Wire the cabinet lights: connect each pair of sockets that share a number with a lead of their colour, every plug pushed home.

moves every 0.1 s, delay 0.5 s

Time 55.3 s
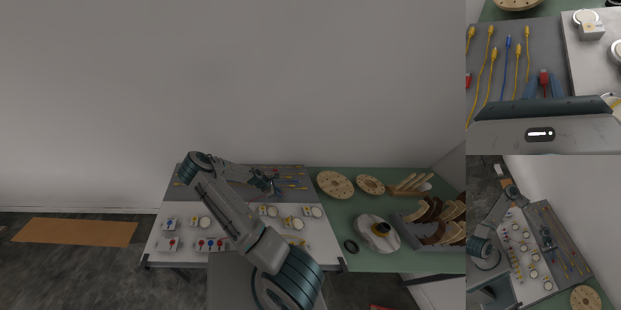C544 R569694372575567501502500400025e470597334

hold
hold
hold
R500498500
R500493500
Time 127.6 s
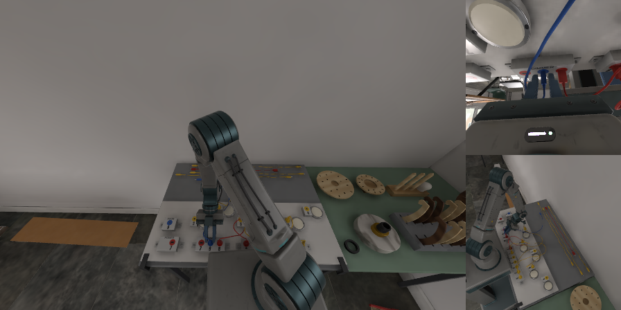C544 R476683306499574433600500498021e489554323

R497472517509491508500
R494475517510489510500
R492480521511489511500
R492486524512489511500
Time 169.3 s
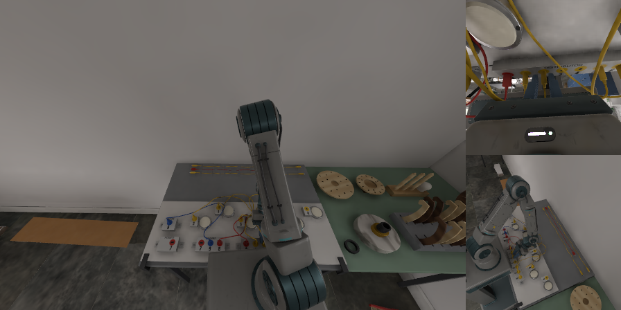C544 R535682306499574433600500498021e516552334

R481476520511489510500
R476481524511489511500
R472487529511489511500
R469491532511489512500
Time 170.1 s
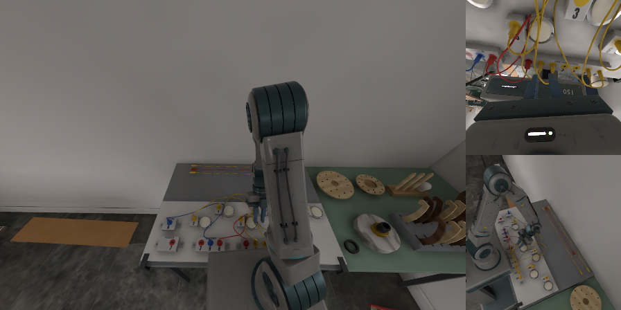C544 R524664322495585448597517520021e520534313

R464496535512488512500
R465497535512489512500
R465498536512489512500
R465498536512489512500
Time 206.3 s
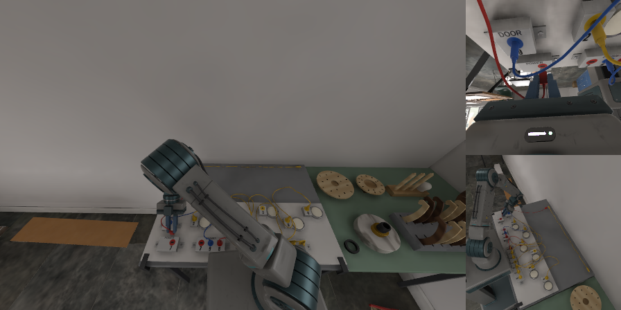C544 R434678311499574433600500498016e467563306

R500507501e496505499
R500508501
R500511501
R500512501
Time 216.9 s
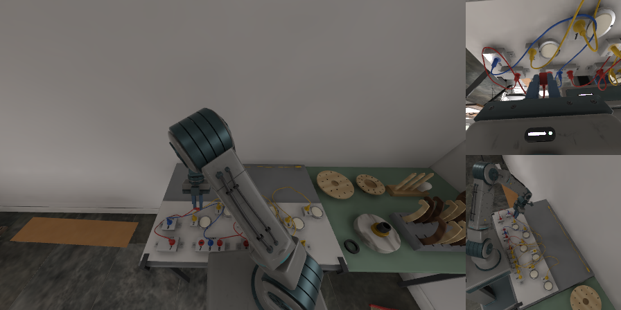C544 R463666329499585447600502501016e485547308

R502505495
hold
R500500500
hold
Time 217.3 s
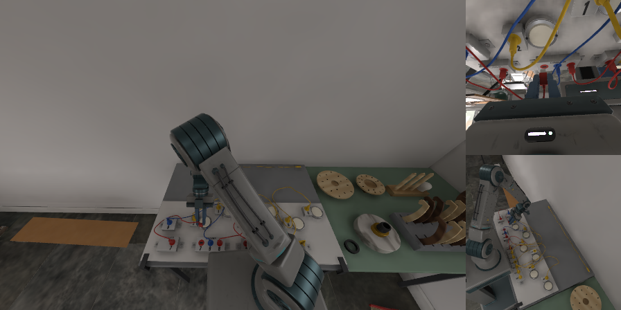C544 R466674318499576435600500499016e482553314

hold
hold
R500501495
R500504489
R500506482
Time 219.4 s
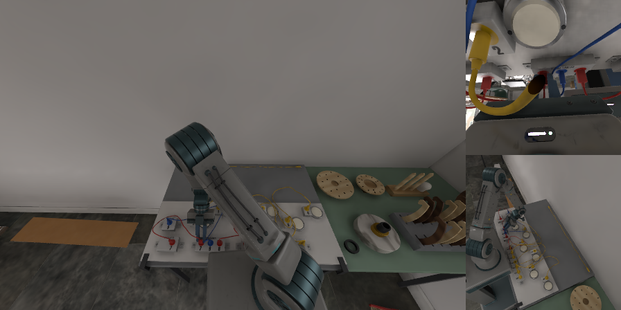C544 R466684307499573432600500498016e477558316

R500500500
R500499500
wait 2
R500499500500500500508
hold
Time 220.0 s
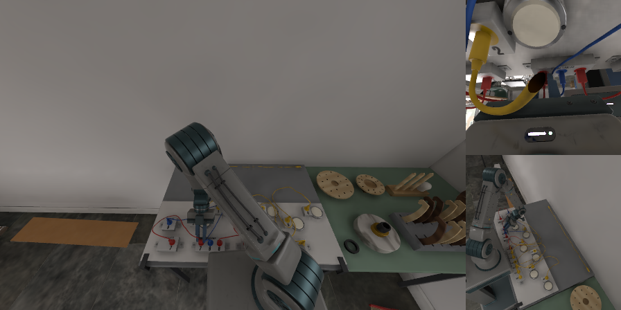C544 R466684306499574432600500498016e478558315

R500499501499500500510
R500499501499500500509
R500497504
R500492507
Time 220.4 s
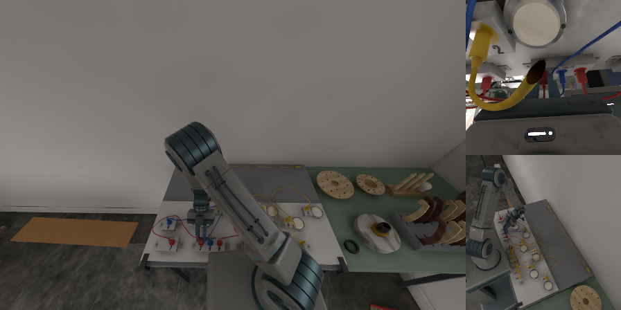C544 R466684306499574433600500498016e478557315

R502486512501500500497
R505479517503501498500
R510473520505504496497
R515470520507507494500
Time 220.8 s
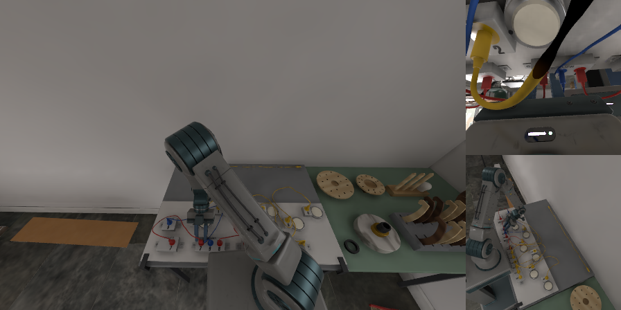C544 R466683307499574433600500498026e478557315

R523471521510508492500
R530475523512509490500
R536481527512510489500
R541488531512510490500e512488490
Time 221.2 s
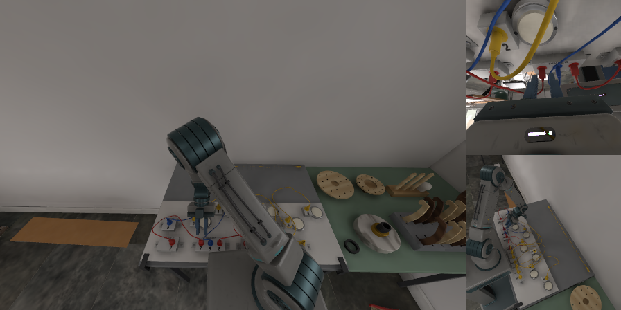C544 R468675314499577436600497496020e482551312

R545492534512509490500
R546494535512509490500
R547495536512509490500
R547496536511509490500
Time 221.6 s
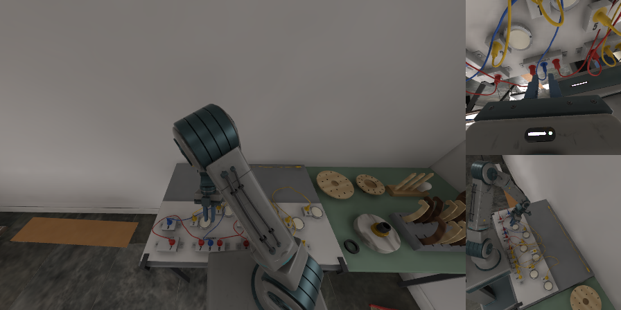C544 R479664324502586449597486481020e490541305

R547496536511509490500
R547497536512509490500e499504507
R547498536512509490500
R547499536512509490500
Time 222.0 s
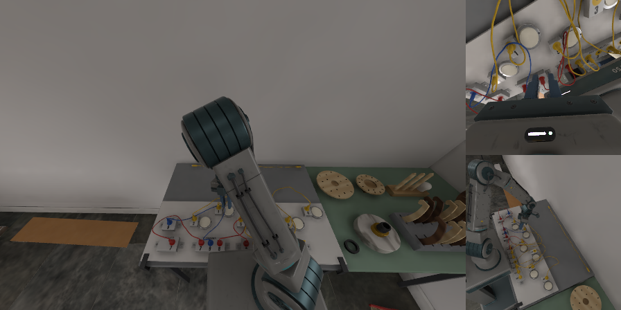C544 R498661338509593463591478465020e495538304

R548499536511509491500
R548499536511509491500
R547500536512509490500
R547501536512509490500
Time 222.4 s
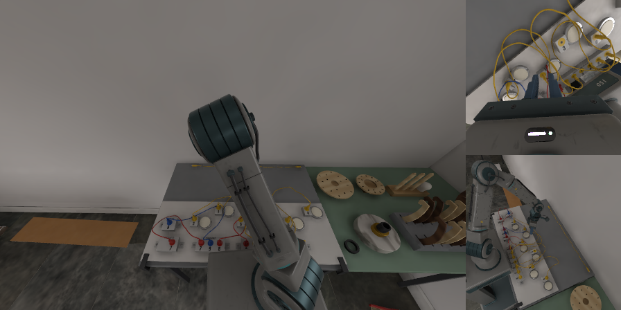C544 R518660353518596477582473450020e495539307

R547501536512509490500
R547502537512509491500
R547502536512509491500
R547503536512509491500e499527528
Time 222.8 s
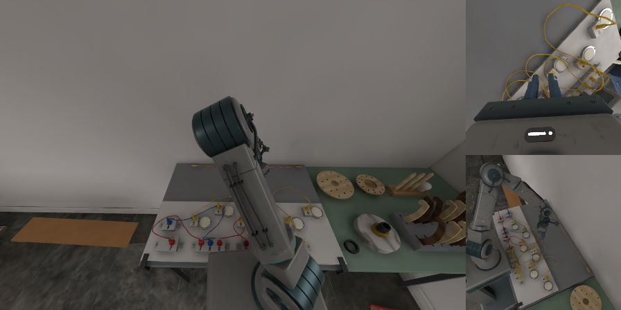C544 R538659368528595489570472435020e495544314

R547504536511509490500e500530529
R546507535511509490500e504532530
R546511535511509491500e507534531
R546514534512509491500
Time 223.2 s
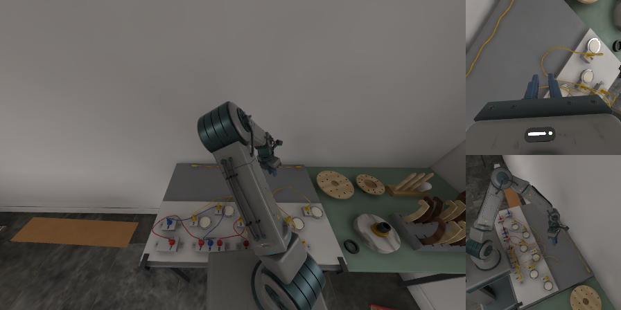C544 R558660383540592500557475422020e496552325

R544516534511508491500
R543518533511508491500
R540520531510508492500
R536523527509507493500
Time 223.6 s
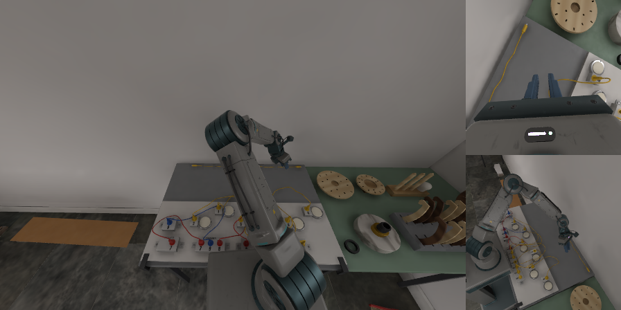C544 R578662398553585508543481412020e498565338

R530525523508506494500
R525526519507505494500
R519524515506504495500
R514518511504503497500
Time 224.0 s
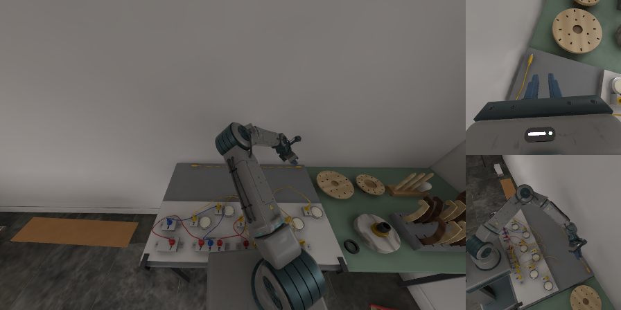C544 R596669412564576513530491405020e503583350

R508510506503501498500
hold
hold
hold
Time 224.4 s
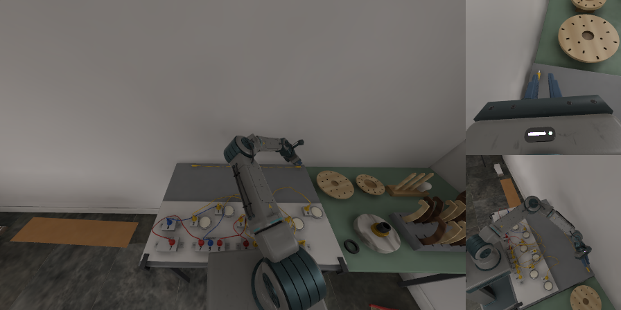C544 R607680420571569515523498403020e508601356

hold
R501504502500500500503
R501509503500499500505
R502516505500498500500
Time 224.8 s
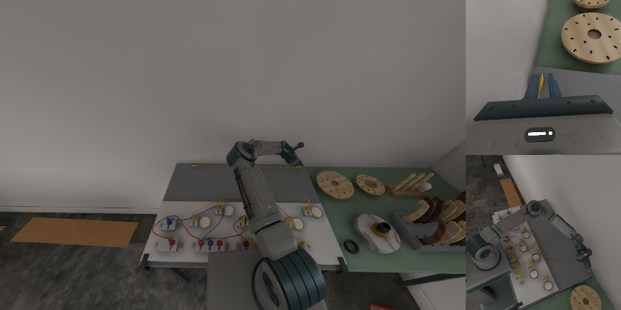C544 R609682422573567516522500402020e509605357

R502519506500497500500
R502520506500497500500
R501517505
R500514502
R500510500
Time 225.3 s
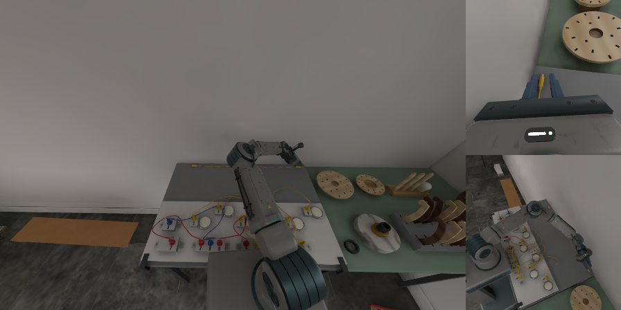C544 R609685422572567517523500403025e510607358

R500507500
R500505500
hold
hold
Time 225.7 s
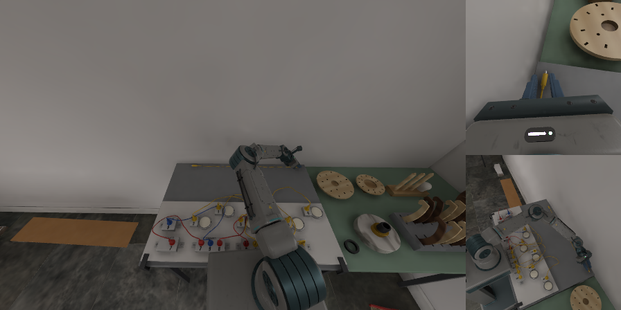C544 R609693425572567519526500403025e512613359

R500502500500499501476
hold
hold
R500502501500500500500
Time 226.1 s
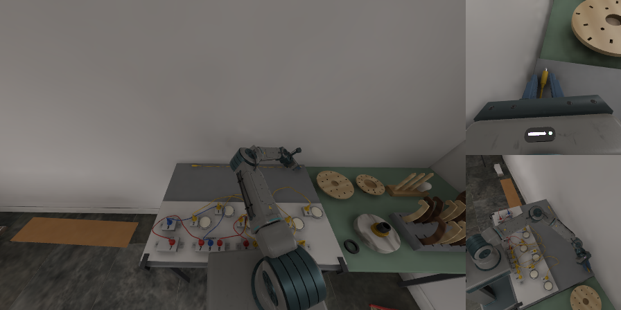C544 R610695425572567519526500403025e512615359

R500499501
R500494501
R500485499499499501500
R498474495497498502500
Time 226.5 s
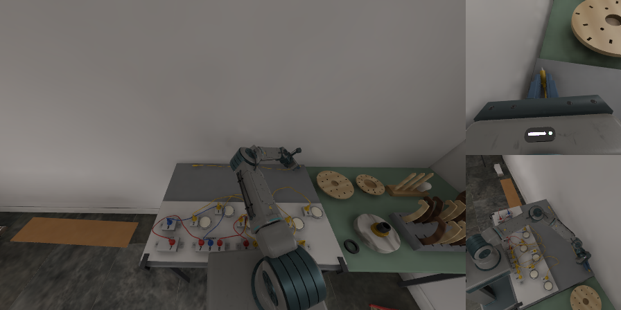C544 R609695425572567519526500403011e512614359

R495464491495496505500
R491458486492493507500
R489457481489491509500
R486461476487491510500
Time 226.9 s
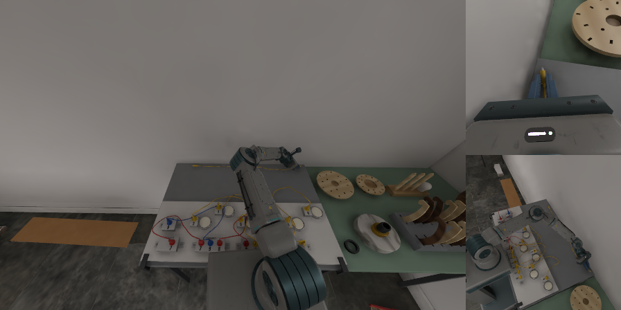C544 R609693425572567519526500404011e512611359

R483467472487490510500
R481473468487490510500
R479477464486490511500
R478480463486490511500
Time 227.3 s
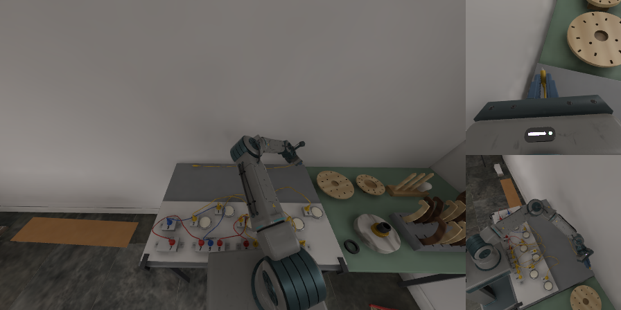C544 R607678420565574518534493406011e514588355

R477483462486490510500
R477487460486490510500
R476492459486490510500e504475479
R476496459486490511500e504479481
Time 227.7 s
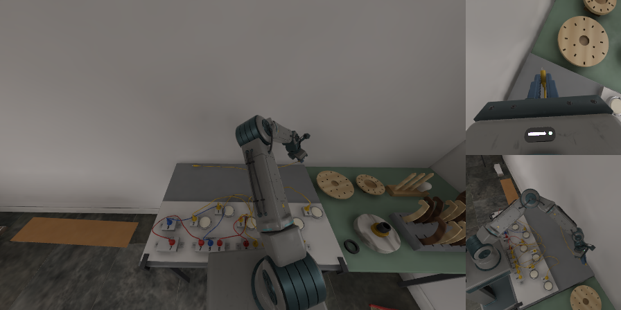C544 R600665408552585512548482414011e519566346

R475499459486490511500
R476500458486491510500
R476501457486490510500
R475502458486490510500
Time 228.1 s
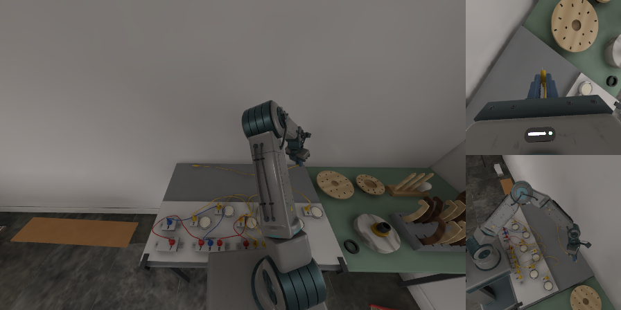C544 R590659392537593501563475427011e522552335

R475503458486490511500
R475503458487491511500
R475504458487490510500
R476504458486490510500
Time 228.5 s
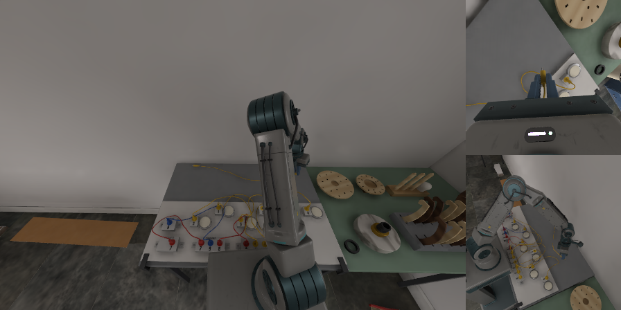C544 R580658375524596487577473442011e523545328

R475506458486490510500
R476508458486490510500
R475511457487490510500
R475514457487490510500
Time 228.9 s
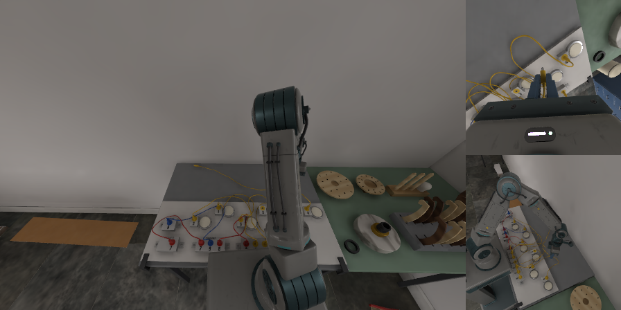C544 R570659357512595471588476459011e525540323

R476516460487491510500
R478517464488492509500
R481518469490493508500
R485519474492494507500
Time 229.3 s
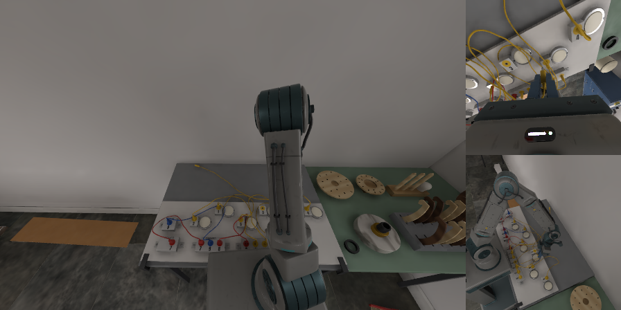C544 R559662339505589454596483477011e525540322

R489517481494495505500
R492513488496497504500e495513513
R496508493498498502500e496508508
R498503497499499501500
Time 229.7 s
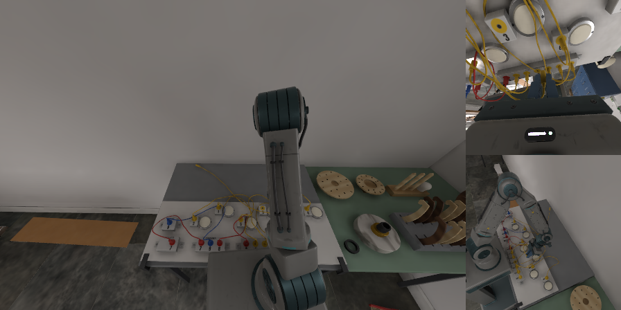C544 R549669323500580440599493492011e524544327

hold
hold
R500499495
R500499490
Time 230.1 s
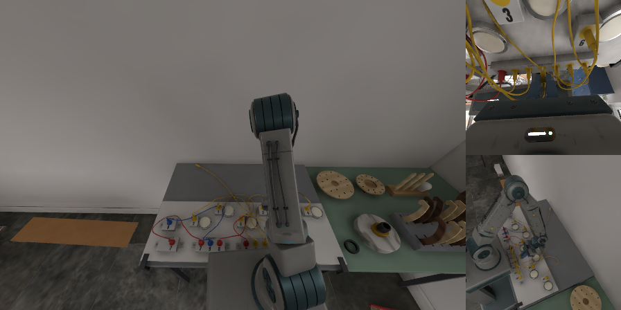C544 R545675315499575433600500498011e523549333

R499499484
R499499481
R499503481
R500507484
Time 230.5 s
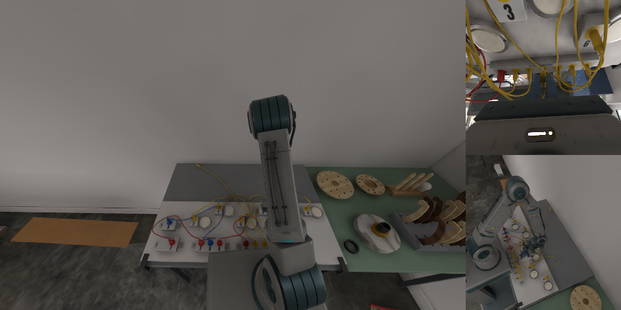C544 R545676315499574433600500499011e523549333

R500510491
R501510496
R501509499
R500507500
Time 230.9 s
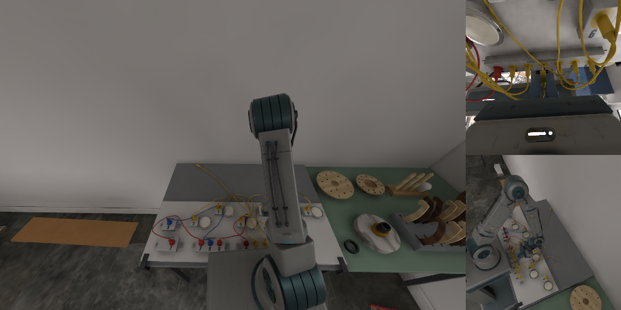C544 R545675308499574433600500499011e523548331

R500507501
R500508501
R500510501
R499511501
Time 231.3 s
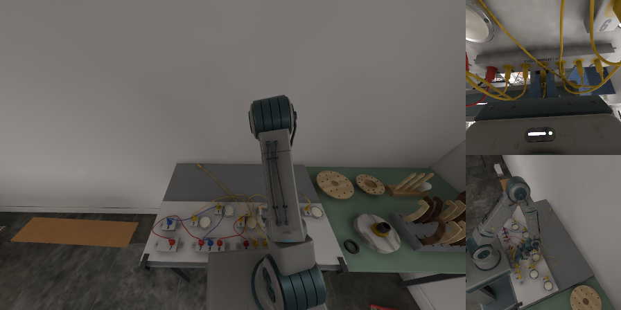C544 R545679305499574433600500499011e524551335

R499512501
R500510501
R500510501
hold
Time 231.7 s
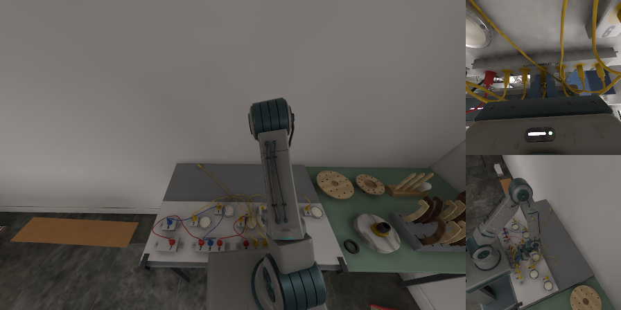C544 R545682305499573432600500499011e524553337

hold
R500503501
R500499501
R500498500
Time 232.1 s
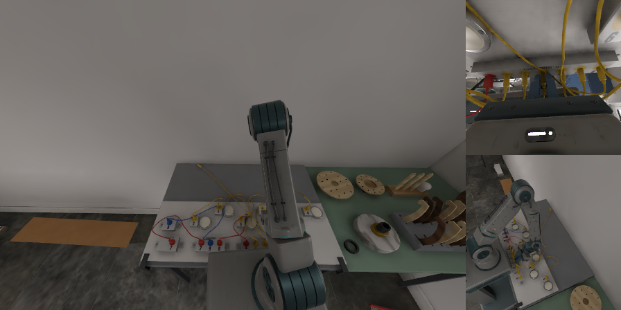C544 R545683305499572431600500499011e524555339

hold
hold
R500498501500500500510
hold
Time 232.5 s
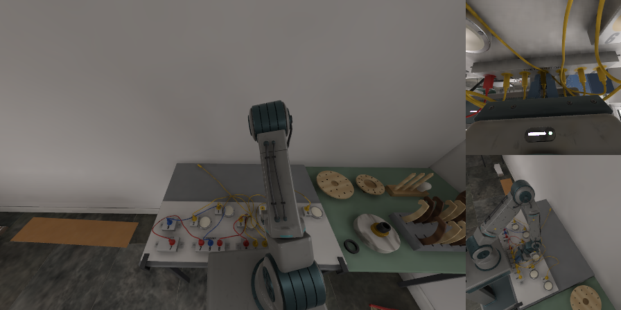C544 R545683305499573432600500499011e524554338

R500499501
hold
R500498503
R500493507
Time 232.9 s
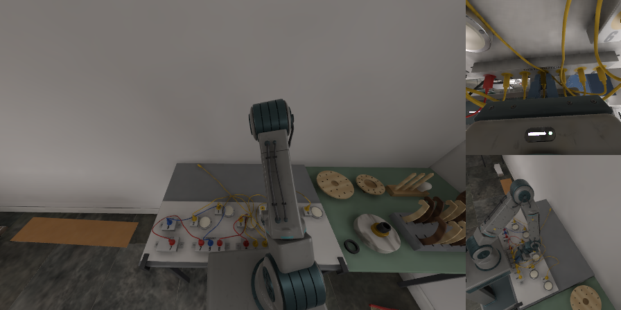C544 R545683304499574433600500499011e524553337

R500486512
R498479517502499501500
R494474521505497502500
R489470521509496504500
